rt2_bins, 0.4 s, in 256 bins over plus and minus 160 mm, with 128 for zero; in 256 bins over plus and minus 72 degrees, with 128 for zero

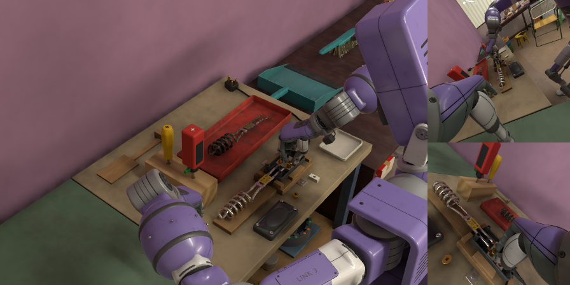R 458 -97 903, 0 0 -100, 95 31 0, 0, tips 14 38 123, 16 57 124, 6 45 62, -10 43 55. L 435 323 984, 1 0 -100, -23 97 0, 66, tips 15 8 124, 16 -102 125, 6 -43 74, -10 -40 66. Base. Camera -154 909 1926, 51 -57 -64, -74 -68 2

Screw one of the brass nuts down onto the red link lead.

0 129 126 128 128 128 127 255 128 128 128 128 128 128 128 128 128 128 128 128 128 128 128 128 128 128 80 128 128 128 128 128 128 128 128 128 128 128 128 128 128 128
